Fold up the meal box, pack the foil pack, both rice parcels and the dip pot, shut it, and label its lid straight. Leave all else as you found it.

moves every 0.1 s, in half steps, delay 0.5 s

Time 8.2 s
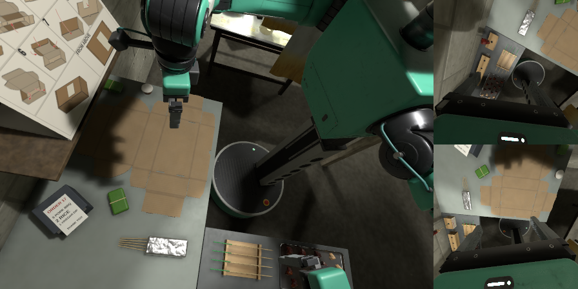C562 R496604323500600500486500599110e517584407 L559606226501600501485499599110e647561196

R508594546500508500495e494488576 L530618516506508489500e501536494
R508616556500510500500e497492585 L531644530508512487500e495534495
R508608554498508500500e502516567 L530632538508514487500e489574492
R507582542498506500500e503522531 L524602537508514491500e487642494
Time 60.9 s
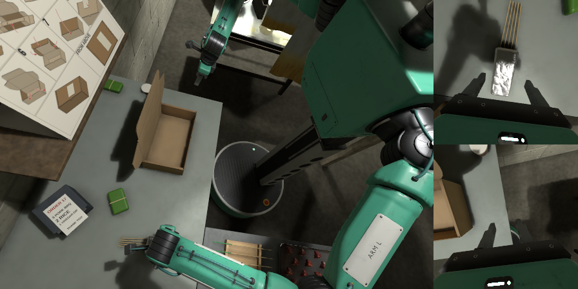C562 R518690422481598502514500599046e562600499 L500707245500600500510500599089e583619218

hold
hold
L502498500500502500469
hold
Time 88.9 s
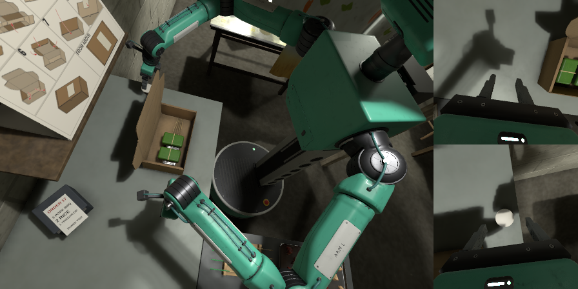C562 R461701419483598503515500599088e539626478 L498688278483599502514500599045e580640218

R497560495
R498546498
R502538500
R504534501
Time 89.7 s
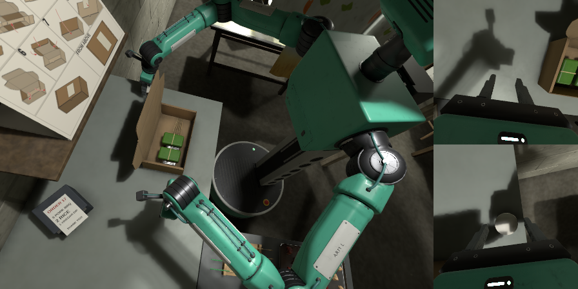C562 R460715418483599503515500599081e538633474 L498688278483599502514500599045e579640217

hold
hold
hold
R502494500
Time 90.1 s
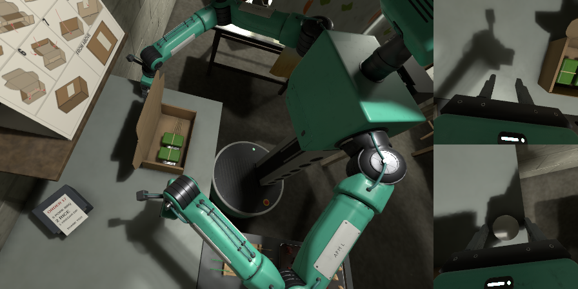C562 R460717418483598503515500599081e538634473 L498688278483599502514500599045e580640217

R502470500500500500496
R502446500e497474508
R502434500
R504438501
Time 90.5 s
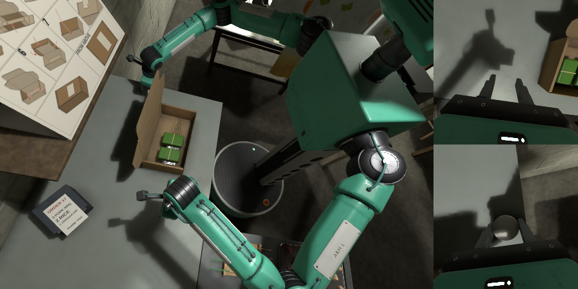C562 R460717418483599503515500599054e538634473 L498688278483599502514500599045e580640217

R502460500
hold
hold
R502498500
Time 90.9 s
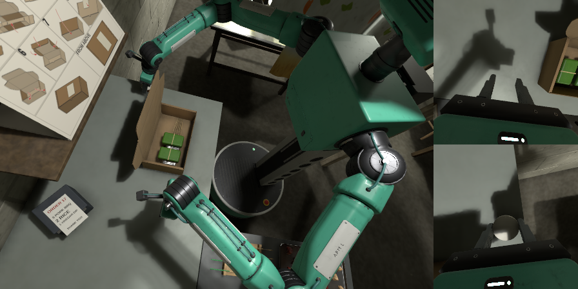C562 R460709418483598503515500599054e538630475 L498688278483599502514500599045e579640217

hold
hold
R504496501
R504496501
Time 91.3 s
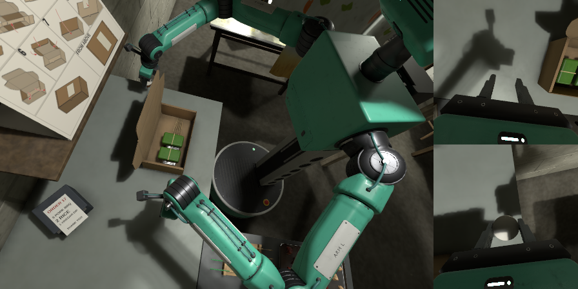C562 R460704418483599503515500599054e538628476 L498688278483599502514500599045e579640217

R504496501
hold
hold
R520458524
R541426544
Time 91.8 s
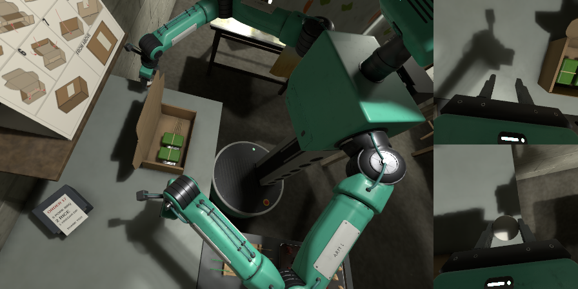C562 R460704418483599503515500599054e538628476 L498688278483599502514500599045e579640217

R572436550e553464568
R598468542
R614488521
R624496498
R630500489
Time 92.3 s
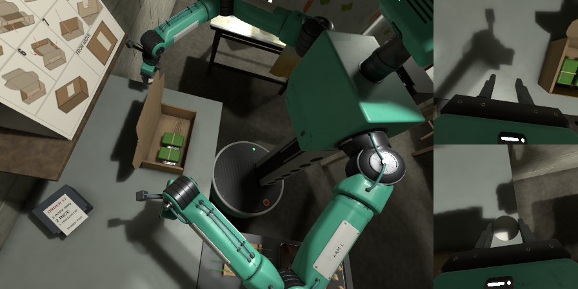C562 R466694424483598503515500599054e542624483 L498688278483599503514500599045e579640217

R623500484e541494530
R588500461e506498503
R545498433
R499500404
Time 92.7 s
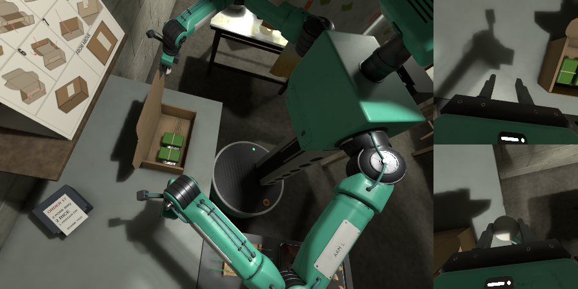C562 R487692427482598503515500599054e556621496 L498688278483599502514500599045e579640217

R468500386
R457500380e406522404
R457498380e413516399
R457496380e422516394
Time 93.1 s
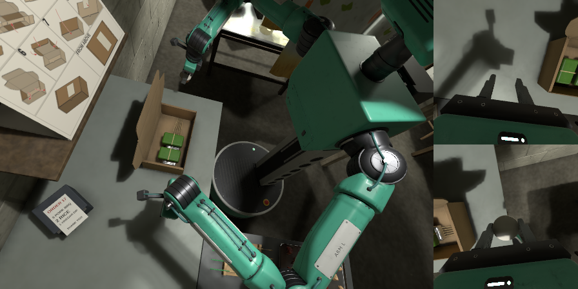C562 R505692417483598503515500599054e558621498 L498688278483598502514500599045e579640218

R458498385e432516392 L500494502500506502500
R465514402e450518408 L475476516502538502500
R473532426 L452456532504574503500
R484558463 L442446540504590503500
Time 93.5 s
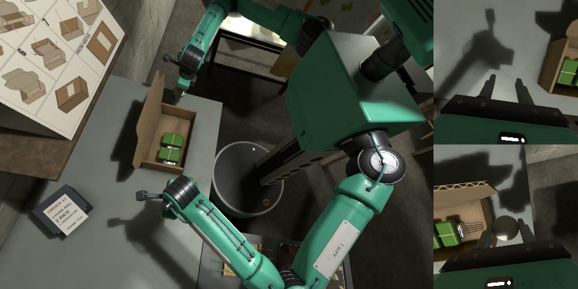C562 R497692395484599503515499599054e540626479 L498688278483599502514500599045e579640218

R496576489 L440444542503594505500
R504578503 L442442542505594505500
R504566503 L444442541505594505500
R502548502e502518490 L445444537505594505500
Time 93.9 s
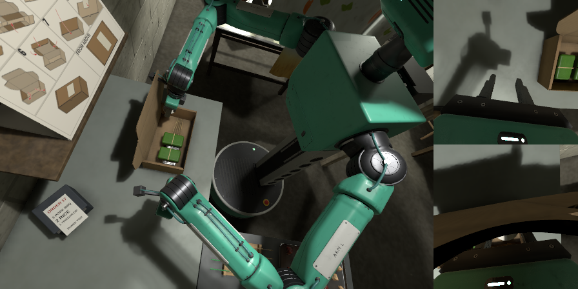C562 R489696373483599503515499599054e528629459 L492684281483598509541499591045e575638220

R502534502500500500510 L447450533503586505500
R502516502 L467466523501554504500
hold
L504498499500504502500
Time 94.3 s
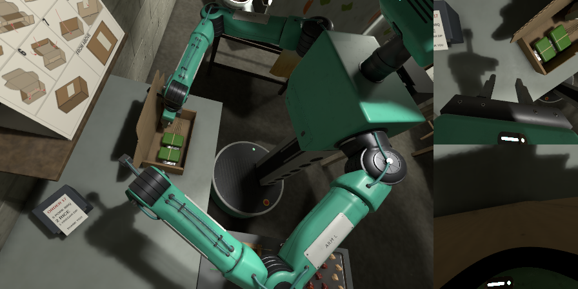C562 R488711372483599503515500599054e529638455 L479672290491597522590498544045e563632229

hold
hold
R500494500
R502468500
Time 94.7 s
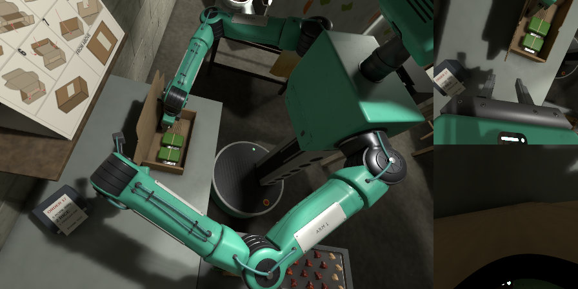C562 R488716372483599503515500599064e529639455 L471665295499597526600500503045e555627238

R502438500
R502424500
R502424500
R502424500e491464503
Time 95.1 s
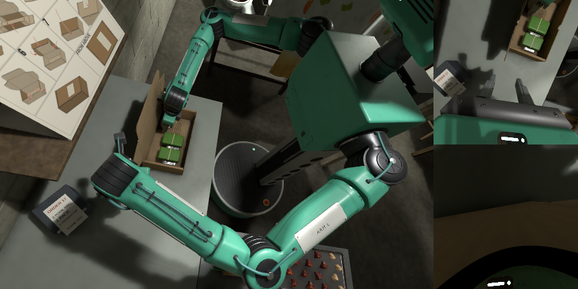C562 R488715372483599503515500599064e529639455 L472665294499597526600500503045e555627238

R505426505500496500493e494462509
R528436536500472500500e514462547
R552446570500446500487
R565452589500434500500
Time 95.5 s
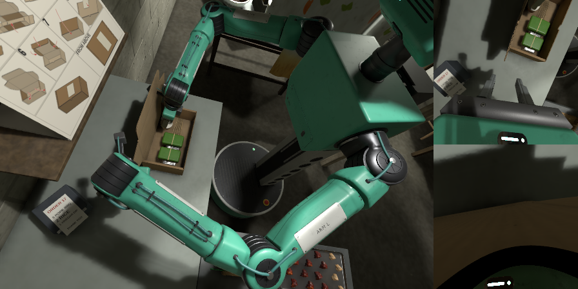C562 R488700372483599503515500599064e528633457 L472665294499597526600500503045e555627238

R567454591500432500496
R552454585500432500500
R528452580498428502500
R488448575495422503500
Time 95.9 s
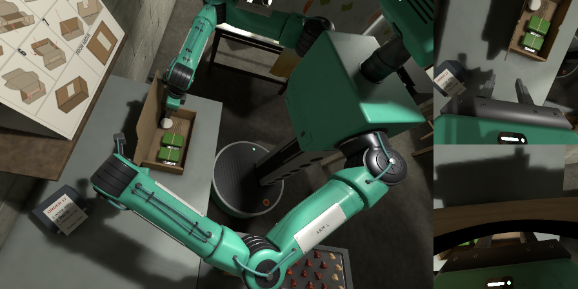C562 R493688379483598499495500600050e532625468 L472666294499597526600500503045e555627238

R453446571495418505500
R429444566493418505500e530474528
R430450560493422505500
R457466537495450505500
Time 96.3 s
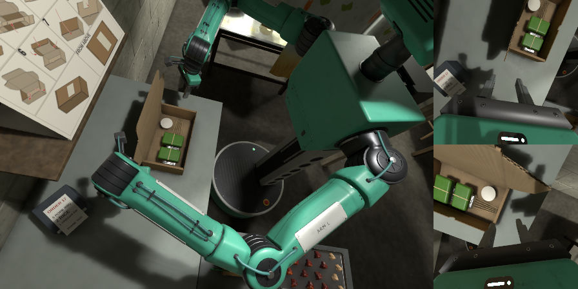C562 R503678397484598490446500584046e547618489 L472665294499597526600500503045e555627238

hold
R502496498
R502498498
R500498498500498500500
